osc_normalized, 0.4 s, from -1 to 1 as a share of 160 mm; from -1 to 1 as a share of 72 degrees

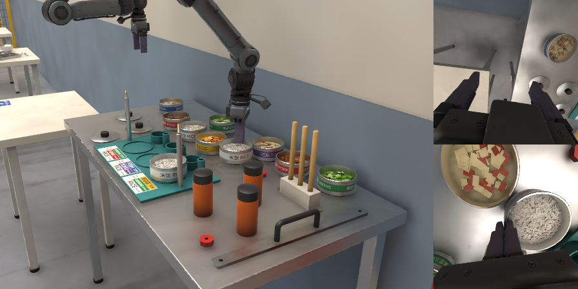R 343 -472 64, 0 0 -100, -66 -75 0, 6. L 257 297 259, 0 0 -100, 0 -100 0, 94. Base. Camera -343 -1613 583, 43 82 -38, 89 -46 0

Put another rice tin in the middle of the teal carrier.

[-0.086, 0.037, 0.484, 0.002, 0.002, -0.024, 1.00, 0.000, 0.000, 0.000, 0.000, 0.000, 0.000, -1.00, 0.000, 0.000, 0.000]
